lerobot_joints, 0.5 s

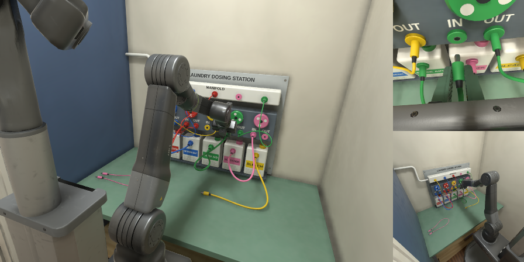R joints 4 28 81 6 25 -8, 694 -102 266, 71 -1 -70, -1 -100 0, 16. Torso joints 416. Base. Camera -345 -300 663, 89 31 -35, 34 -94 4
{"j1.pos": 4.2, "j2.pos": 28.4, "j3.pos": 81.3, "j4.pos": 6.2, "j5.pos": 24.9, "j6.pos": -8.2, "grip.pos": 15, "t1.pos": 416.2, "forward.pos": 0.0, "left.pos": 0.0, "turn_left.pos": 0.0}

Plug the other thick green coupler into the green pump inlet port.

{"j1.pos": 4.2, "j2.pos": 30.9, "j3.pos": 77.1, "j4.pos": 5.9, "j5.pos": 26.8, "j6.pos": -7.9, "grip.pos": 0, "t1.pos": 416.2, "forward.pos": 0.0, "left.pos": 0.0, "turn_left.pos": 0.0}
